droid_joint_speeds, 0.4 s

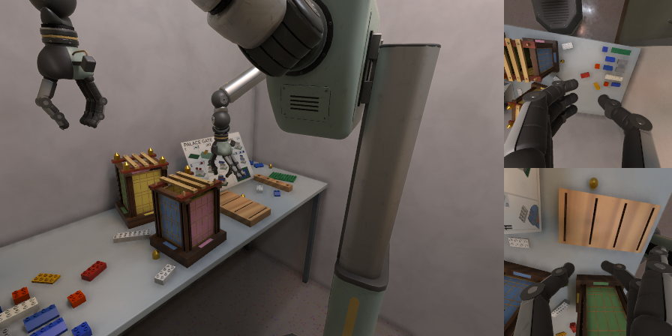R joints 91 39 -124 98 -57 -3 -33, 496 -244 188, -2 1 -100, -100 -1 2, 41, tips 0 -30 145, 23 95 136, 0 28 147, -23 100 131. L joints 137 49 -131 109 -77 26 45, 500 317 492, 1 -1 -100, 13 99 -1, 31, tips 0 25 145, 23 -23 147, 0 -23 147, -23 -24 147. Torso joints 913. Base. Camera -96 644 604, 42 -84 -34, -89 -46 4

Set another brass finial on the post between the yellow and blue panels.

[-0.35, 0.29, -0.01, -0.29, 0.26, -0.09, -0.42, 0.68, 0.000, 0.000, 0.000, 0.000, 0.000, 0.000, 0.000, 0.000, 0.000, 0.000, 0.004, -0.003, 0.00, 0.00, 0.00, 0.00, 0.00, 0.00, 0.00, 0.76, 0.000, 0.000, 0.000, 0.000, 0.000, 0.000, 0.000, 0.000, 0.000, 0.000, 0.000, 0.000, 0.002, 0.000, 0.000, 0.000]
